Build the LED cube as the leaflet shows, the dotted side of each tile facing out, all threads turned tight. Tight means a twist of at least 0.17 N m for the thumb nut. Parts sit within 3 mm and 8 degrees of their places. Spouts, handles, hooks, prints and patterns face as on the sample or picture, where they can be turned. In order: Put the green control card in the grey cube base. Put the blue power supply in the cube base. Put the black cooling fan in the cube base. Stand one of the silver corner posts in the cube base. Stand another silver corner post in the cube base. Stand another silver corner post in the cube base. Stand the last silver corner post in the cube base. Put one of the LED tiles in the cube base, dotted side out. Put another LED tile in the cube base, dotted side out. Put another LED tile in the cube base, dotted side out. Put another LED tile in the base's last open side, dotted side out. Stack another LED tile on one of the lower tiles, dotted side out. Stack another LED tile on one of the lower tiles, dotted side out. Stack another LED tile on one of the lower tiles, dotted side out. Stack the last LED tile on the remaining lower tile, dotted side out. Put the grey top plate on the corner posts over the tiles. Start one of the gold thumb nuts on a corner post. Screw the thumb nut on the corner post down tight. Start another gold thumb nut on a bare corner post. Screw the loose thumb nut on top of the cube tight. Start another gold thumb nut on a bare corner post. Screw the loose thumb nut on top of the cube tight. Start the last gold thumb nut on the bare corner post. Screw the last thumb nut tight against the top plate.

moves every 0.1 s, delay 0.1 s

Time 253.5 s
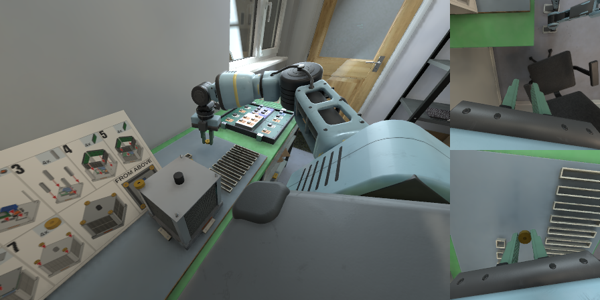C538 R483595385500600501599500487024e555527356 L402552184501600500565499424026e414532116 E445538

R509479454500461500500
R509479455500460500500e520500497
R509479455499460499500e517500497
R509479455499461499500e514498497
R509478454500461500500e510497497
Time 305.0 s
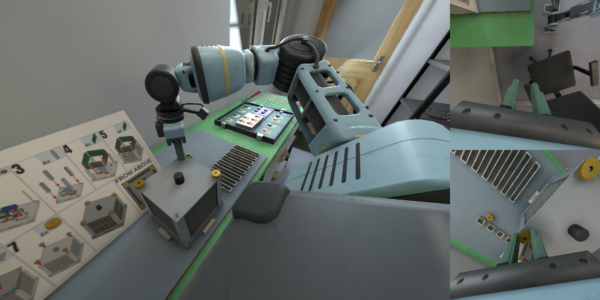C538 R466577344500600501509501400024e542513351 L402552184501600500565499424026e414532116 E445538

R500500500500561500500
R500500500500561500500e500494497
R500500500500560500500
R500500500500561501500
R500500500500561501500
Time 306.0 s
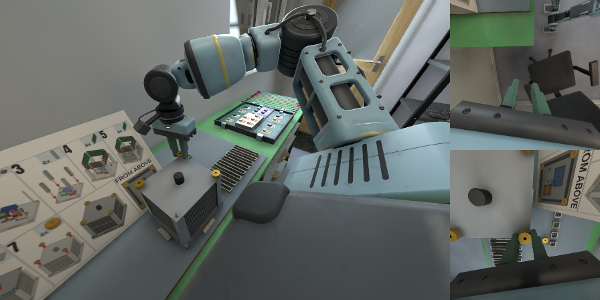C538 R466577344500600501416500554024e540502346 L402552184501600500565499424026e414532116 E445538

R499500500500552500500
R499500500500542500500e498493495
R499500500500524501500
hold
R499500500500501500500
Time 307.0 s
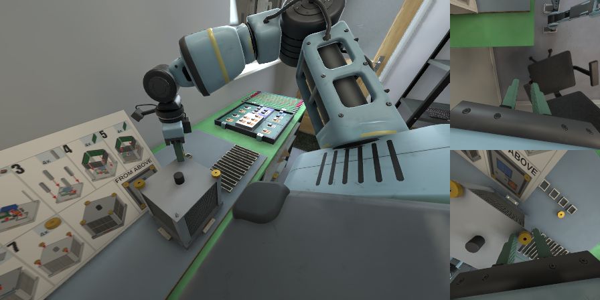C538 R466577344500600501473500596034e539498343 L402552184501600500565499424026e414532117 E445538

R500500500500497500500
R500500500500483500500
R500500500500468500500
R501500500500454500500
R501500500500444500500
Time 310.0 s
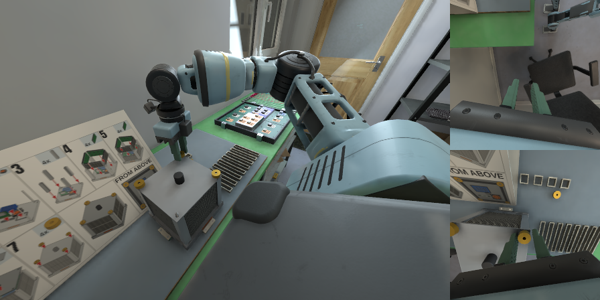C538 R466577344500600501513499599024e542522354 L402551184501600500565499424026e414532117 E445538

hold
hold
R501501501500503500500
R501501501500516500500e501503501
R501501501500533500500
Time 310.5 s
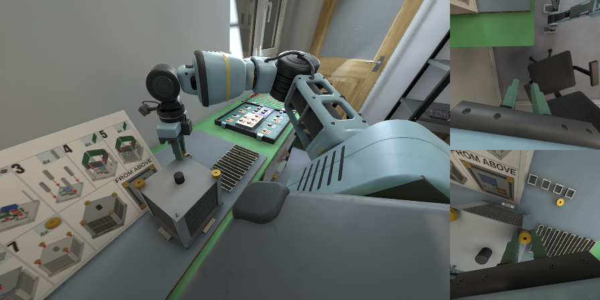C538 R466577344500600501514499599023e542522355 L402552184501600500565499424026e414532117 E445538

R501501501500547500500
R501501501500557500500
R501501501500561500500e500496499
R501501501499562500500
R501501501499562500500
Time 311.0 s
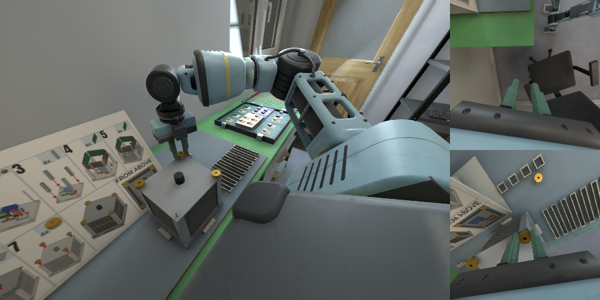C538 R466577344500600501590500543023e542520354 L402552184501600500565499424026e414532117 E445538

R501501501500562500500
R501500501500562499500e500495498
R501500501500562499500
R501500501500562500500
R501500501500562500500e500494498
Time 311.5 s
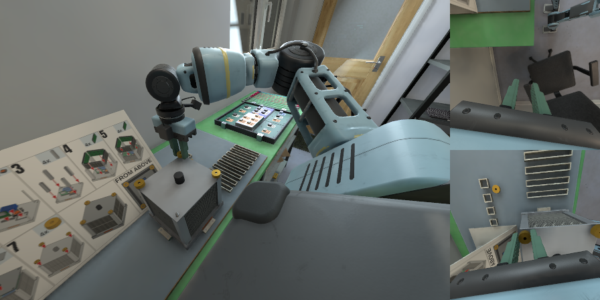C538 R466577344500600501584501446023e542517353 L402551184501600500565499424026e414532117 E445538

R501500501500562499500
R501500501500563499500
R501500501500563500500
R501500501500562500500e500493497
R501500501500562500500
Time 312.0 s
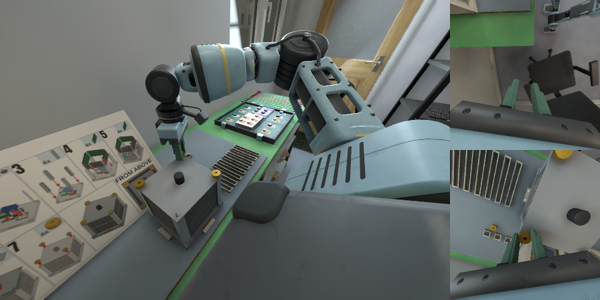C538 R466577344500600501477501403023e542512351 L402552184501600500565499424026e414532117 E445538

R500500501500562500500
R500500501500562500500e499491496
R500500501500562500500
R500500501500562500500
R500500501500562501500e500490495
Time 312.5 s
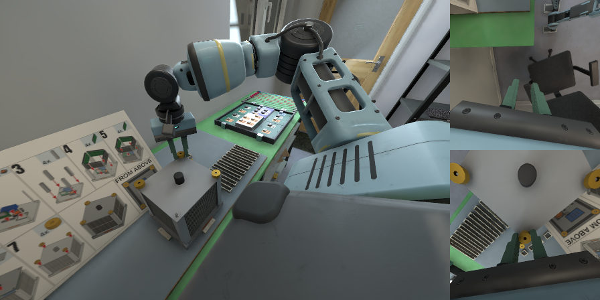C538 R466577344500600501402501478023e541507349 L402552184501600500565499424026e414532117 E445538

R500500501500562501500
R500500500500562500500
R500500500500561500500
R500500500500559500500e498490494
R500500500500552500500
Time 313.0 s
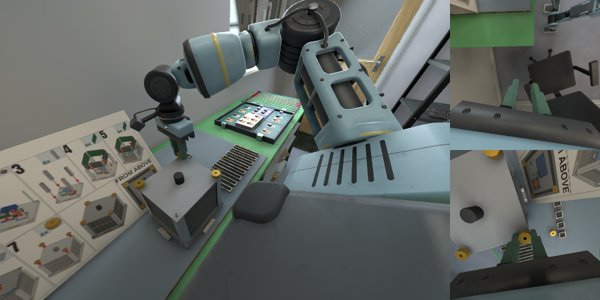C538 R467577344500600501438500578023e540501345 L402552184501600500565499424026e414532117 E445538

R500500500500541500500
R500500500500524500500
hold
hold
hold
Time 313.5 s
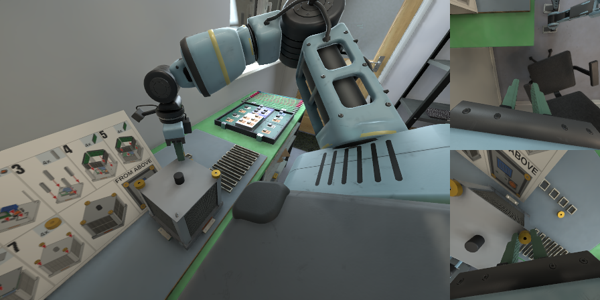C538 R467577344500600501473499596023e539499344 L402552184501600500565499424026e414532116 E445538

R500500500500500500510
hold
hold
hold
R500500500500491500500
R500500500500476500500
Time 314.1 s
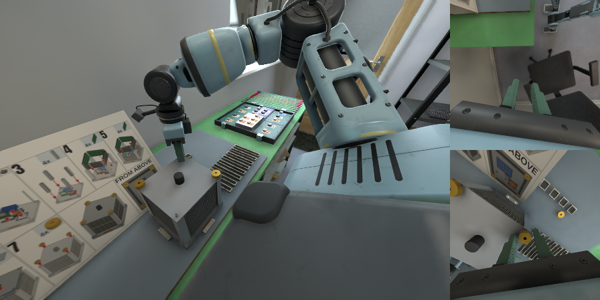C538 R467577344500600501472499596033e539499344 L402552184501600500565499424026e414532116 E445538

R500501501500461500500
R500501501500449500500
R500500500500442500500
R500500500500439500500
R500500500500439500500
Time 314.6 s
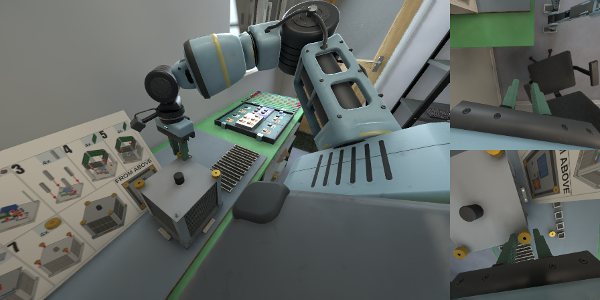C538 R466577344500600501409500542033e541505347 L402552184501600500565499424026e414532116 E445538

R500500500500439500500e503513507
R500500500500439500500
R501500500500439500500
R500500500500440500500
R500500500500440500500e501511505
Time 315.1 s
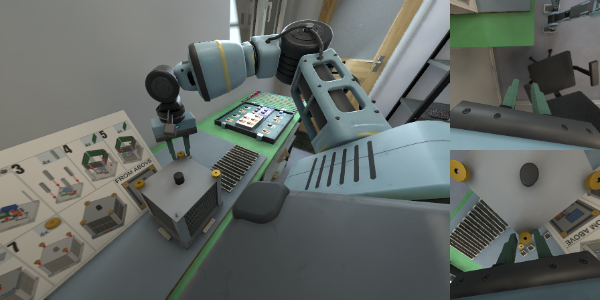C538 R467577344500600501423500436033e542510350 L402552184501600500565499424026e414532116 E445538

R500500500500439500500
R500500500501439500500
R500500500501439500500
R500500500500439500500
R500500500500439500500e501510504
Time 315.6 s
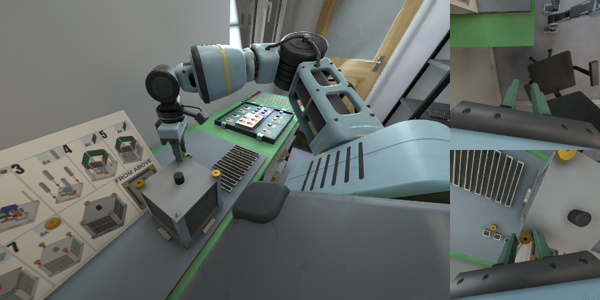C538 R466577344500600501524501403033e542514352 L402552184501600500565499424026e414532117 E445538

R500500500500440500500
R501501500500440500500
R500500500500439500500
R500500500500439500500e500509503
R500500500501439500500
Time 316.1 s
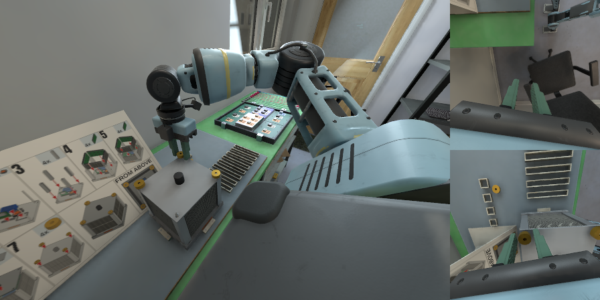C538 R466577344500600501598500479033e542519354 L402552184501600500565499424026e414532117 E445538

R500501500500439500500
R500500500500439500500
R500500500500439500500
R500500500500440500500e501506502
R500500500500444500497
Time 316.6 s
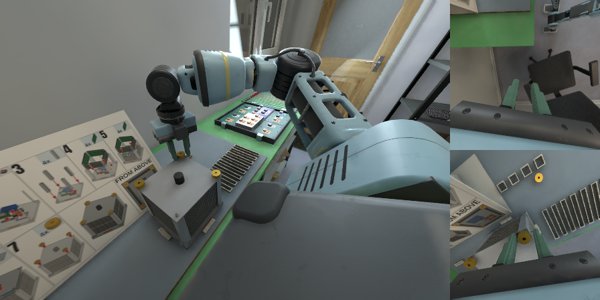C538 R467577344500600501562499579033e542521354 L402552184501600500565499424026e414532116 E445538

R500500500500453500500
R500500500500468500470
R500500500500485500500
hold
hold
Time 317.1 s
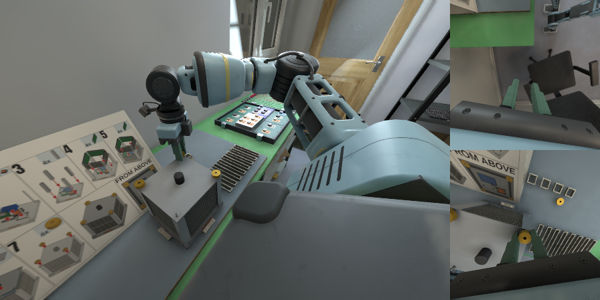C538 R466577344500600501506499600024e542522355 L402552184501600500565499424026e414532117 E445538

R500500501500509500500
R500500501500524500500e501503501
R500500501500540500500
R500500501500552500500
R500500501500559500500
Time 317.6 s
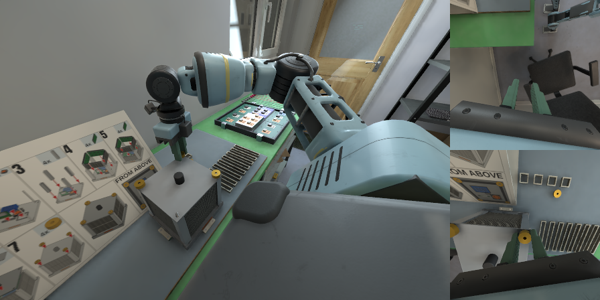C538 R466577344500600501545499589024e542522355 L402552184501600500565499424026e414532117 E445538

R500500501500562500500
R500500502500562500500e501497499
R501500502500562500500
R501500502500562500500
R501500502500562500500
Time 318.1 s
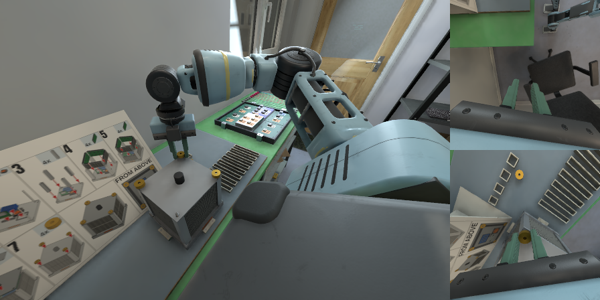C538 R466577344500600500600500499023e542518354 L402552184501600500565499424026e414532117 E445538

R501500502500562500500e500494498
R501500502500562499500
R501500501500562499500
R501500500500561500500e500495498
R500500501500561500500
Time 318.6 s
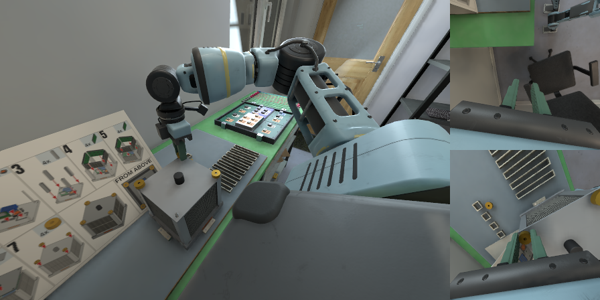C538 R466577344500600501542501409023e542515352 L402552184501600500565499424026e414532117 E445538

R500500501500561500500
R500500501500561500500
R500500501500561500500e499493497
R500500501500561500500
R500500501500561500500
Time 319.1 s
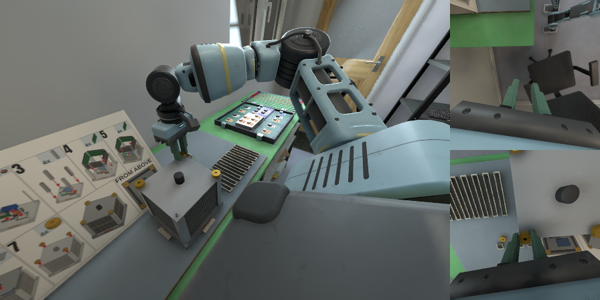C538 R467577344500600501436501423022e542511351 L402552184501600500565499424026e414532117 E445538

R500500501500561500500
R500500502500561500500
R500500502500561500500e498492496
R500500502500561500500
R500500502500561500500
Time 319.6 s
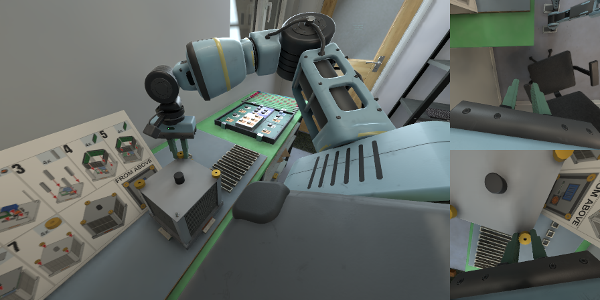C538 R466577344500600501401500513022e541506348 L402552184501600500565499424026e414532117 E445538

R500500501500561500500
R501500501500556500500
R501500501500547500500
R501500501500533500500
R501500501500516500500
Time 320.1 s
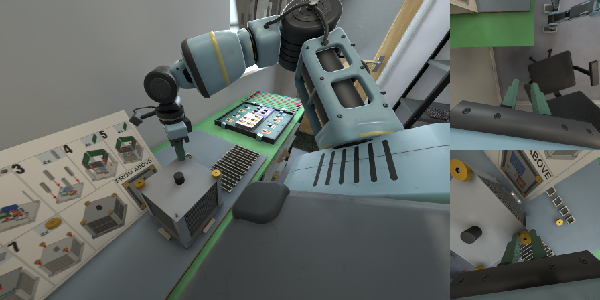C538 R466578344500600501460500592022e539500344 L402552184501600500565499424026e414532117 E445538

hold
hold
R501500501500499500511
hold
hold
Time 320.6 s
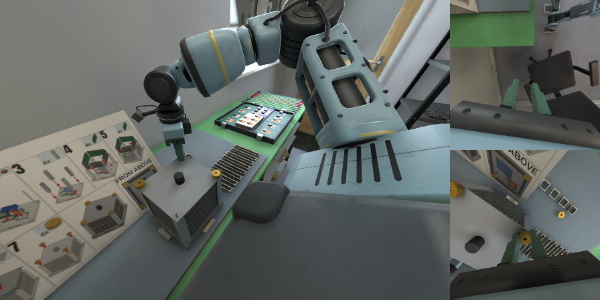C538 R467578344500600501473500596031e539499344 L402552184501600500565499424026e414532117 E445538

hold
R500500499500497500500
R500500500500484500500
R500500500500468500500
R500500500500454500500e504513508
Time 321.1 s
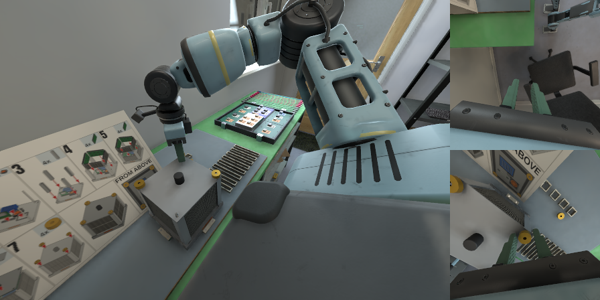C538 R467578344500600501458500591033e540501345 L402552184501600500565499424026e414532117 E445538

R500500500500445500500
R500500500500440500500
R500500500500439500500
R500501500500439500500
R500500500500439500500
